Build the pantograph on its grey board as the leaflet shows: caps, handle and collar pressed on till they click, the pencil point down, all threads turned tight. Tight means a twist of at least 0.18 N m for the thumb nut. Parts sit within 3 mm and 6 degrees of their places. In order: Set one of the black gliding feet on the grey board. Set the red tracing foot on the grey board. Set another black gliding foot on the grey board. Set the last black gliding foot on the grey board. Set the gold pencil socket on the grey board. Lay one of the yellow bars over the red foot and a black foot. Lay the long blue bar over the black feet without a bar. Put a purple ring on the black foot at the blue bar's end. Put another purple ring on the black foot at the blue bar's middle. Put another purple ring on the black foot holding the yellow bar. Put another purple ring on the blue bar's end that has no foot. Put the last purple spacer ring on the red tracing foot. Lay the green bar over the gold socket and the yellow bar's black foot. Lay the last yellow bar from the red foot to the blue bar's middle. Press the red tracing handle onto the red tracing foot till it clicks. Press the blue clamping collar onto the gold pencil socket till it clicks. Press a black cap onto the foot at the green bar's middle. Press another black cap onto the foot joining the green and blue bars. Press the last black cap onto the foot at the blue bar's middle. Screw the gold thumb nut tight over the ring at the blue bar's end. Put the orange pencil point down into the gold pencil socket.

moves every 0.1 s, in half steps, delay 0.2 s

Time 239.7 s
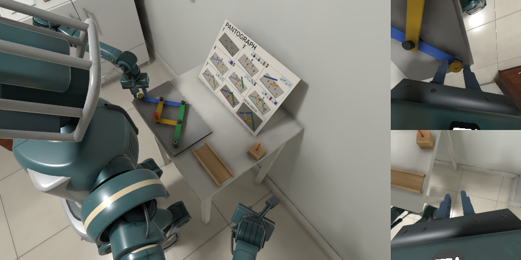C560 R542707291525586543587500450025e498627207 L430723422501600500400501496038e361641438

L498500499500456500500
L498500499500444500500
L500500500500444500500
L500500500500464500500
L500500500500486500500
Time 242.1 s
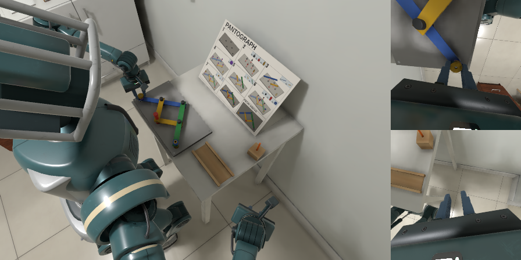C560 R542707291525586543587500450025e498627207 L430723422501600500411501455026e361642438

L498500499500522500500
hold
hold
L499500497500506500510
hold
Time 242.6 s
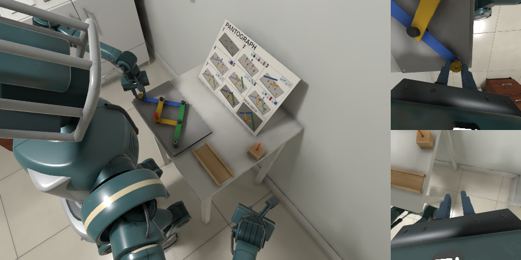C560 R542707291525587543587500450025e498627207 L430723422501600500405501470027e361642438

L500500500500502500500
L500500500
L500496500
L503474499500498500500
L512454497498494499500
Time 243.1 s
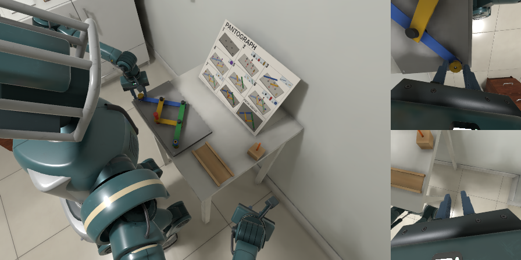C560 R542707291525586543587500450025e498627207 L430723422501600500404501472037e361642438

L545460476495492496500
L583474455492488494500
L605484445490486493500
L611488439488486493500e610536528
L613490436488486493500
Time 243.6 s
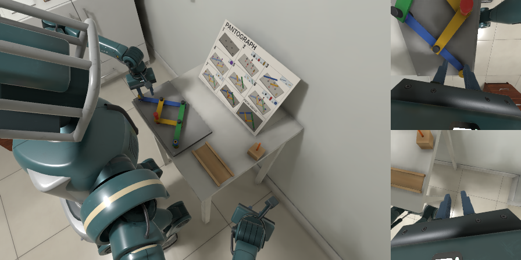C560 R542707291525587543587500450025e498627207 L446714413505600495407503463037e374647443

L613490436489486491500
L612490437489486491500
L612490437489486491500
L612488437489486491500
L611488439489486491500
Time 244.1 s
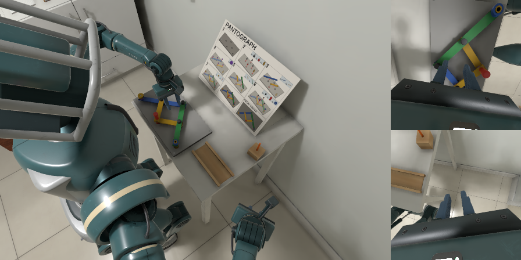C560 R542707291525587543587500450025e498627207 L477711395513598485413504451037e406656444

L613490440489484491500e599510467
L613490440489484491500e596506461
L611488439489486491500e588512453
L613488440489486491500
L613490440489486491500
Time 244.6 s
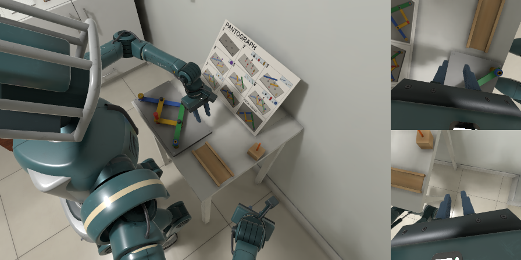C560 R542707291525587543587500450025e498627207 L508708378523595477421504438037e433660433

L613490440489486491500
L612488442489486491500
L612488442490486489500
L604490447490486489500
L589492456491488492500
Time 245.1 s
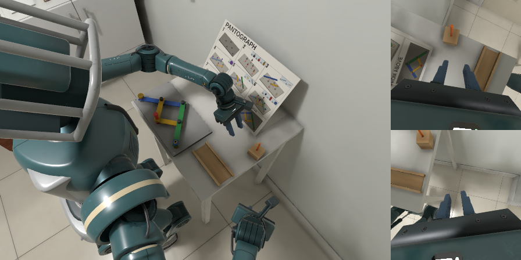C560 R542707291525587543587500450025e498627207 L539704361533590470431501428037e455660414

L560494472494492493500
L534496486498496495500
L519498497499498497500
L509500500
L504502502
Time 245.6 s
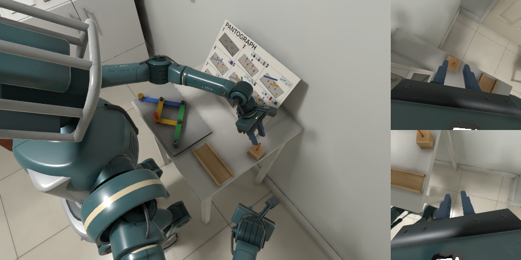C560 R542707291525586543587500450025e498627207 L554703353538587468436500424037e464658401

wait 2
L500500500
L500504500500500500484
L503526497
L507548494500498500500
L509546493
